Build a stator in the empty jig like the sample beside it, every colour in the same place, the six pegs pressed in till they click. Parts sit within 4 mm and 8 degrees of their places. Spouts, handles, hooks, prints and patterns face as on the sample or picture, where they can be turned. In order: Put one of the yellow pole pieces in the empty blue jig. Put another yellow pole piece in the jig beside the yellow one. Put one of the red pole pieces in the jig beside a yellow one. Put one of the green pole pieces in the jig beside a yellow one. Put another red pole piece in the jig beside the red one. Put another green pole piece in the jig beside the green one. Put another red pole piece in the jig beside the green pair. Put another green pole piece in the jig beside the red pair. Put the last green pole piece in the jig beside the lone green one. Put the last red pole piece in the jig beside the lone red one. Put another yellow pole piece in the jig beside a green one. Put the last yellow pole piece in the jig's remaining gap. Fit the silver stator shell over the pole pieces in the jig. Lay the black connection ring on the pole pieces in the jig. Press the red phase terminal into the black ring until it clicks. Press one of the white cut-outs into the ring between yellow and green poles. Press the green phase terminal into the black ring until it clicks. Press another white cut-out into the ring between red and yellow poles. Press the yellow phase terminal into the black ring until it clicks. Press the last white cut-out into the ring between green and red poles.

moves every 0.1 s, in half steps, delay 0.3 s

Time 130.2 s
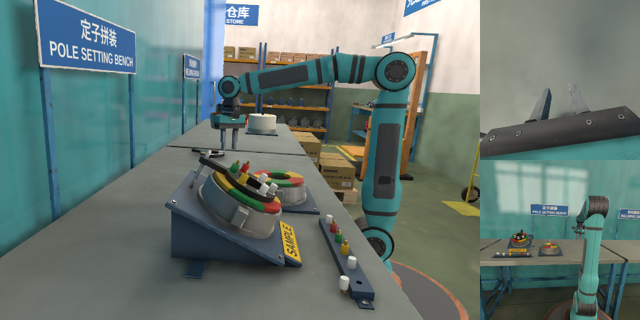C513 R488563557501600499417500445035

R427508611502466501500
R426510612501466501500
R428510609501464501500
R430510603501466502500
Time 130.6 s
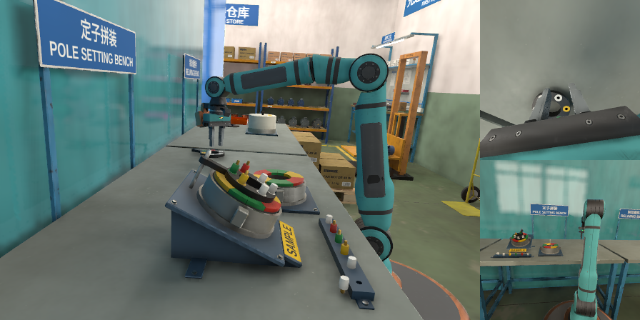C513 R475565577501600499430500428035

R440510592501470502500
R455510568501478502500
R470510547501486502500
hold
